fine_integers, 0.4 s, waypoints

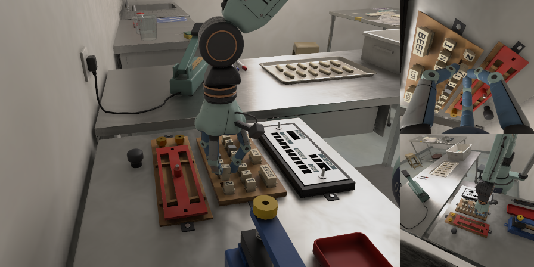R 486 -24 53, 0 0 -100, 100 10 0, 11, tips 0 -26 150, 6 4 144, -7 4 145. Base. Camera 560 527 420, -6 -89 -46, -100 8 -3
48647,-2438,5291,21103,23252,25,1139,0,-2566,14959,627,380,14412,-691,421,14484,0,0,0

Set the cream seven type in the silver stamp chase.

46135,-5492,8719,21165,23333,-116,0,0,-1859,14704,122,-175,14034,-383,168,14213,0,-1,0
